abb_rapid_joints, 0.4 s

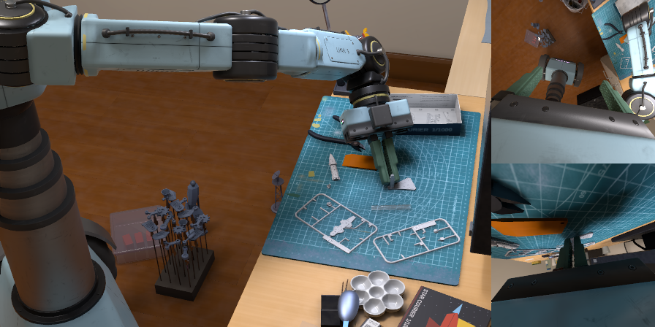R joints 82 21 -121 47 71 -95 -43, 536 -407 19, -19 -75 -64, 97 -26 1, 6. L joints 126 -3 -98 64 -53 98 -113, 416 -65 391, 0 0 -100, 0 -100 0, 110. Torso joints 174. Camera -101 -1281 899, 31 72 -62, 89 -44 -7
T_ROB_R: MoveAbsJ [81.5,21.1,-121.0,47.3,71.0,-95.0,-42.6], vmax, fine, tool0;
T_ROB_R: g_MoveTo 5.7;
T_ROB_L: MoveAbsJ [126.4,-2.7,-97.8,64.2,-53.2,97.8,-113.0], vmax, fine, tool0;
T_ROB_L: g_MoveTo 110.0;
Set_torso [173.9];

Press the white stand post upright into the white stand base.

T_ROB_R: MoveAbsJ [82.6,22.3,-120.6,49.6,71.2,-95.3,-42.5], vmax, fine, tool0;
T_ROB_R: g_MoveTo 0.1;
T_ROB_L: MoveAbsJ [126.5,-2.8,-97.8,64.1,-53.2,97.8,-113.1], vmax, fine, tool0;
